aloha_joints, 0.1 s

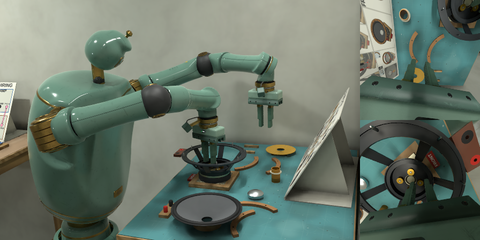R joints 122 -13 -106 76 -95 90 -8, 458 135 72, 0 0 -100, -91 40 0, 23. L joints 127 38 -108 73 144 -112 -32, 622 284 165, 0 0 -100, -98 18 0, 22. Torso joints 190. Base. Camera 939 -1210 616, -38 88 -27, 92 38 -7
[2.225, 0.667, -1.882, 1.269, 2.511, -1.947, -0.563, 0.20, 2.129, -0.232, -1.854, 1.330, -1.664, 1.564, -0.143, 0.21, 0.190, 0.000, 0.000, 0.000]

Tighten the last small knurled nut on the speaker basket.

[2.225, 0.667, -1.882, 1.270, 2.511, -1.947, -0.563, 0.20, 2.135, -0.236, -1.866, 1.328, -1.650, 1.553, -0.631, 0.21, 0.190, 0.000, 0.000, 0.000]
